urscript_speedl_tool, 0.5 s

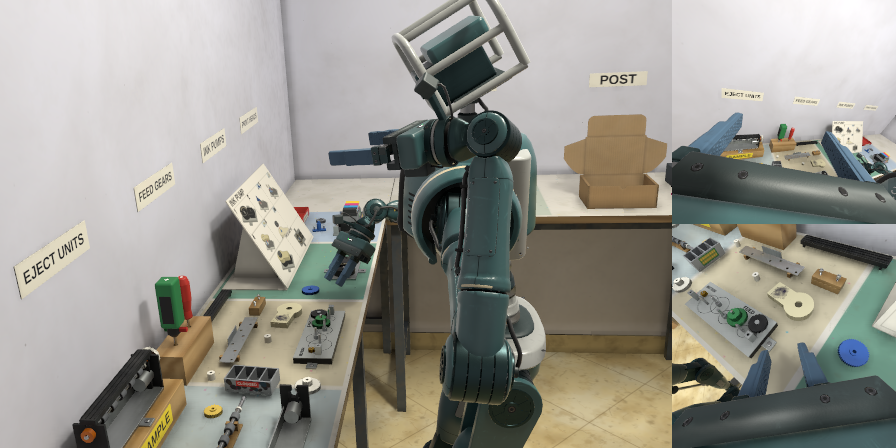R -45 705 1626, -55 72 -41, -62 -3 79, 38. L 20 219 987, -85 12 51, 51 -3 86, 110. Base. Camera 780, -2 32 95, 100 6 0

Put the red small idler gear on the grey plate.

speedl(in_tool([-0.119, 0.132, -0.111, -0.49, 0.05, 0.48]), a=5) # right
rq_move(160) # right
speedl(in_tool([0.000, 0.000, 0.000, 0.00, 0.00, 0.00]), a=5) # left
rq_move(0) # left
set_base([0.000, 0.000, 0.000])
